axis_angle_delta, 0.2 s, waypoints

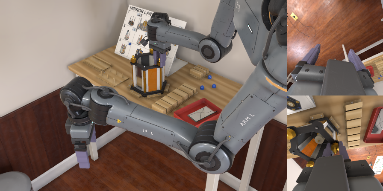R 290 -586 174, 0 0 -100, -74 67 0, 26. L 496 63 246, 0 0 -100, 0 -100 0, 94. Base. Camera 281 712 917, 6 -81 -58, -100 -5 -3

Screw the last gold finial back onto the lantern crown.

right position: 0.0 0.0 0.0; rotation: -0.02 0.29 -0.96 0.7; gripper: 4.0
left position: 0.0 0.0 0.0
base: 0.0 0.0 0.0
